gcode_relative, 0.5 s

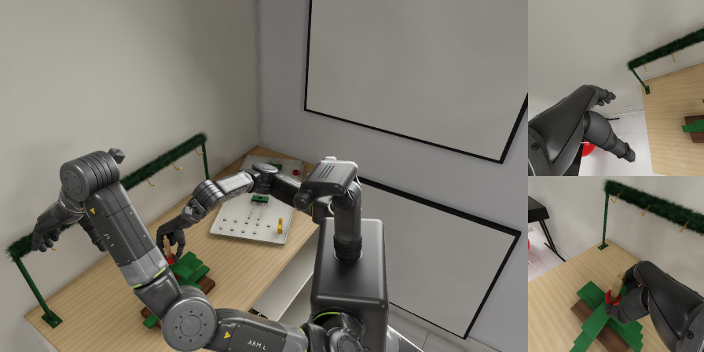R 537 -24 206, 0 43 -90, 100 -3 -1, 14, tips 16 26 124, 16 65 125, 6 45 63, -10 43 56, -22 42 51. L 595 203 478, 0 0 -100, -100 0 0, 96, tips 15 12 123, 21 -106 124, 4 -106 125, -13 -107 122, -28 -104 102. Base. Camera 90 654 1031, 18 -79 -58, -98 -21 -2

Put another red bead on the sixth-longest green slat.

T1 G91 G1 X0.0 Y-0.3 Z-10.8 A0.0 B0.0 C0.0 S16.7
T1 M100 (thumb) -1.3 -14.2 2.9
T1 M100 (index) -1.6 12.1 2.9
